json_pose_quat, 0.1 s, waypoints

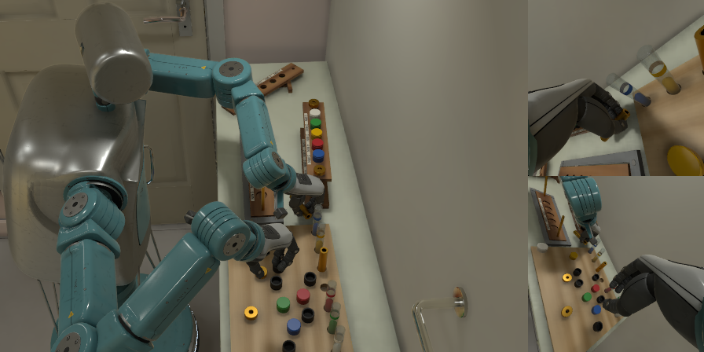R 431 -356 202, 0 0 -100, 85 53 0, 24, tips 15 27 124, 21 66 126, 4 67 126. L 540 -90 42, -1 12 -99, -94 -34 -3, 12, tips 15 -34 124, 21 -60 125, 4 -61 125. Base. Camera 367 -965 1066, 6 70 -72, 100 -8 0
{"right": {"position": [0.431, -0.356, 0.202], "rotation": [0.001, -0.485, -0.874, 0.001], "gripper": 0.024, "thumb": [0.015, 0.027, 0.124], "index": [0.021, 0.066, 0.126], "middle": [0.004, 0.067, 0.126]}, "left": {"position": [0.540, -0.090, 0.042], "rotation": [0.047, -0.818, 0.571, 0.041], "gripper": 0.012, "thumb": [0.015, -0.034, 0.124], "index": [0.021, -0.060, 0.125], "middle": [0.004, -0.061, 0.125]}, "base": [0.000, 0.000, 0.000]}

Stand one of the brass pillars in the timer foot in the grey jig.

{"right": {"rotation": [0.000, -0.486, -0.874, 0.002]}, "left": {"position": [0.529, -0.094, 0.077], "gripper": 0.000, "thumb": [0.017, -0.052, 0.117], "index": [0.020, -0.048, 0.121], "middle": [0.004, -0.054, 0.122]}, "base": [0.000, 0.000, 0.001]}
